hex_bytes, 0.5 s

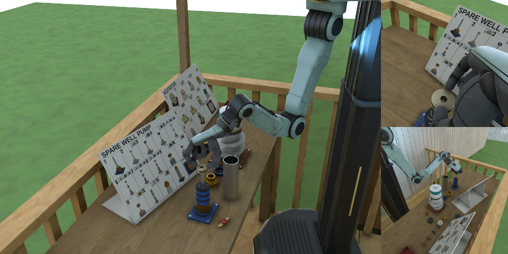R 6 786 1070, -10 92 -38, -97 0 26, 20, tips 23 29 129, 23 82 131, 8 54 76, -14 51 67. Base. Camera 994, -2 50 87, 100 4 0

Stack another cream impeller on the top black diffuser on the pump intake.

7C480887A800800800F61800800800800800800800800800800800800800800800
